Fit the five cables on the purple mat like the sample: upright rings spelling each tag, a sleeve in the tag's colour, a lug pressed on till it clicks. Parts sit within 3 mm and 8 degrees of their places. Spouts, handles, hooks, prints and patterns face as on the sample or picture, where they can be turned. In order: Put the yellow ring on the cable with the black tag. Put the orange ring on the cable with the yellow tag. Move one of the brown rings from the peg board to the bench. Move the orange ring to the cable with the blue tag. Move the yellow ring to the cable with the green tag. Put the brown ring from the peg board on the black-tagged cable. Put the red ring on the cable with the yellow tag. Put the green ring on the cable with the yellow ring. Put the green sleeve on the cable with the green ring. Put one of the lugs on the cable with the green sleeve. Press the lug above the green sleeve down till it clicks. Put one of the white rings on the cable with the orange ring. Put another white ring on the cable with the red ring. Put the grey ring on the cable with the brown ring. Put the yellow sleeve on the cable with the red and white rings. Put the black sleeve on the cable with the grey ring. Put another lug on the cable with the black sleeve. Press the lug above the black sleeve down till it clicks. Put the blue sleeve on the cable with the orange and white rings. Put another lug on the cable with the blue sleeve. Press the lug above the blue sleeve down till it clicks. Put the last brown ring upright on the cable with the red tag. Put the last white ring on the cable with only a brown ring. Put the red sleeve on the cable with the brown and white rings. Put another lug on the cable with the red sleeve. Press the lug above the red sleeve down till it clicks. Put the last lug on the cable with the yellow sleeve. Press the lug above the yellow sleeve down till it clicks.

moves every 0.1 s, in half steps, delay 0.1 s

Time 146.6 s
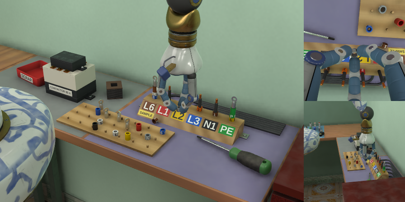C529 R522607449500600500444500583010t500487646i511507647m489507647e478484416

R559472559500476500500
R542492544502484499500m501498499
R526504526502490499500
R512504511
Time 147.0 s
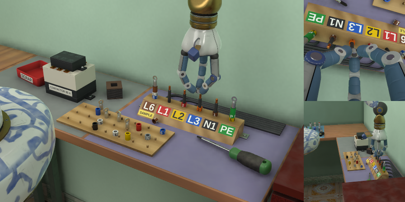C529 R532603460500600500432500574010t500487646i511507647m488507647e482490419

Ri499499499m502499499
Rm502500499
hold
R500502500
